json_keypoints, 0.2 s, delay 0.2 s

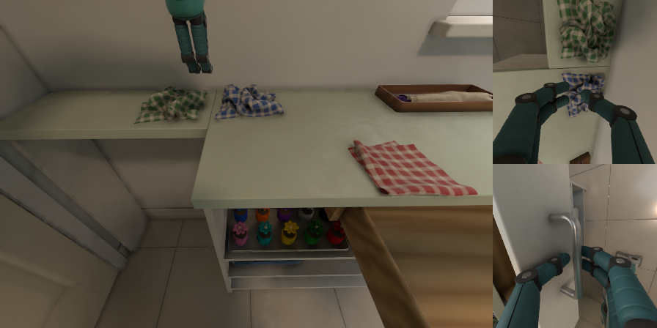R 97 -421 708, 54 0 -84, -84 0 -54, 11, tips 0 -16 146, 12 12 146, -12 12 147. L 584 84 944, 40 0 -91, 91 0 40, 16, tips 0 17 145, 12 -16 146, -12 -16 146. Base. Head 0 44. Camera 190 0 1045, 72 0 -69, 0 -100 0
{"right": {"points": [31.6, -420.2, 808.8, 109.9, -420.6, 716.5, 84.0, -420.7, 699.7], "thumb": [0.0, -15.7, 145.9], "index": [11.5, 12.0, 146.4], "middle": [-11.5, 12.5, 146.7]}, "left": {"points": [535.0, 83.2, 1054.0, 599.9, 83.6, 951.5, 567.1, 83.6, 937.0], "thumb": [0.0, 17.2, 145.2], "index": [11.5, -15.7, 146.4], "middle": [-11.5, -15.6, 146.1]}, "base": [0.0, 0.0, 0.000], "head": [0.001, 0.767]}

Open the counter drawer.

{"right": {"points": [30.7, -420.1, 810.6, 116.2, -420.4, 723.0, 75.1, -420.6, 696.5], "thumb": [0.0, -28.6, 145.6], "index": [11.5, 20.8, 146.4], "middle": [-11.5, 20.6, 146.7]}, "left": {"points": [535.1, 83.2, 1053.6, 600.2, 83.6, 951.2, 566.9, 83.6, 936.5], "thumb": [0.0, 17.5, 145.3], "index": [11.5, -16.2, 145.9], "middle": [-11.5, -16.4, 146.1]}, "base": [-0.1, 0.0, 0.000]}
